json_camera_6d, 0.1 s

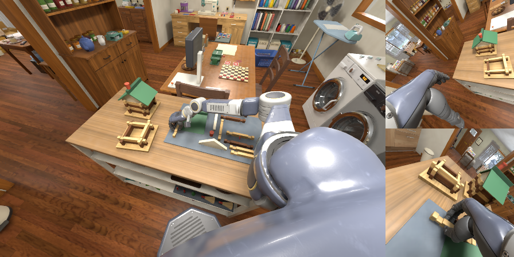R -98 3 771, -6 61 79, -97 -22 9, 11, tips 15 34 124, 24 60 125, 6 60 125, -10 40 61, -21 40 55. L -473 11 269, 0 62 78, 47 69 -55, 96, tips 15 12 123, 21 -106 124, 4 -106 125, -13 -107 122, -28 -104 102. Base. Head -28 51. Camera 645, 0 -62 -78
{"right": {"position": [-0.098, 0.003, 0.771], "rotation": [-0.230, 0.760, -0.608, -0.971, -0.219, 0.093], "gripper": 0.011, "thumb": [0.015, 0.034, 0.124], "index": [0.024, 0.060, 0.125], "middle": [0.006, 0.060, 0.125], "ring": [-0.010, 0.040, 0.061], "little": [-0.021, 0.040, 0.055]}, "left": {"position": [-0.473, 0.011, 0.269], "rotation": [0.881, -0.370, 0.295, 0.473, 0.687, -0.551], "gripper": 0.096, "thumb": [0.015, 0.012, 0.123], "index": [0.021, -0.106, 0.124], "middle": [0.004, -0.106, 0.125], "ring": [-0.013, -0.107, 0.122], "little": [-0.028, -0.104, 0.102]}, "base": [0.000, 0.000, 0.000], "head": [-0.493, 0.895]}

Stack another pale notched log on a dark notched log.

{"right": {"position": [-0.102, -0.014, 0.750], "rotation": [-0.230, 0.760, -0.608, -0.971, -0.220, 0.093], "gripper": 0.000, "thumb": [0.017, 0.049, 0.118], "index": [0.023, 0.054, 0.123], "middle": [0.006, 0.052, 0.122], "ring": [-0.010, 0.040, 0.058], "little": [-0.020, 0.040, 0.054]}, "left": {"position": [-0.473, 0.011, 0.269], "rotation": [0.881, -0.370, 0.295, 0.473, 0.688, -0.550], "gripper": 0.096, "thumb": [0.015, 0.012, 0.123], "index": [0.021, -0.106, 0.124], "middle": [0.004, -0.106, 0.125], "ring": [-0.013, -0.107, 0.122], "little": [-0.028, -0.104, 0.102]}, "base": [0.000, 0.000, 0.000], "head": [-0.491, 0.893]}
